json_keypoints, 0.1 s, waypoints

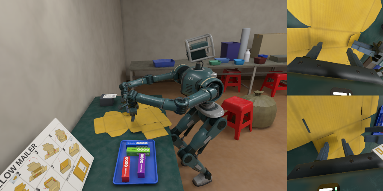R 602 -23 34, -3 58 -81, -6 81 58, 41. L 601 104 67, 1 -44 -90, 1 -90 44, 79. Base. Camera 765 1159 672, -22 -89 -39, -97 26 -4
{"right": {"points": [605.3, -92.3, 131.5, 603.6, -47.3, 16.2, 600.1, 2.3, 51.8]}, "left": {"points": [599.8, 156.9, 174.6, 601.4, 59.5, 88.7, 600.1, 148.8, 44.9]}, "base": [0.0, 0.0, 0.000]}

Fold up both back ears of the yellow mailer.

{"right": {"points": [606.2, -92.3, 126.4, 604.3, -47.9, 10.7, 600.7, 2.3, 46.6]}, "left": {"points": [594.3, 183.1, 185.7, 598.0, 98.0, 84.8, 593.0, 203.8, 55.3]}, "base": [0.2, 0.1, 0.000]}
